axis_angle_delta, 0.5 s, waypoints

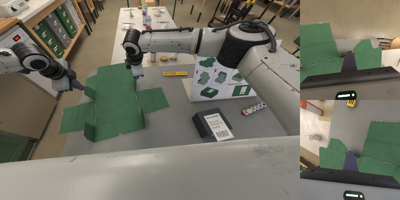R 581 32 92, 35 5 -94, -92 -17 -35, 0. L 524 335 89, 33 7 -94, 92 17 34, 0. Base. Head -5 57. Camera 138 -7 511, 54 -5 -84, -9 -100 0

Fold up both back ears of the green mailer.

right position: -1.7 7.4 -3.5; rotation: 0.97 0.22 -0.06 6.4; gripper: 0.0
left position: 1.6 -7.2 -3.4; rotation: -0.89 -0.18 -0.43 7.3
base: 0.0 0.0 0.0
head: -0.4 -0.7
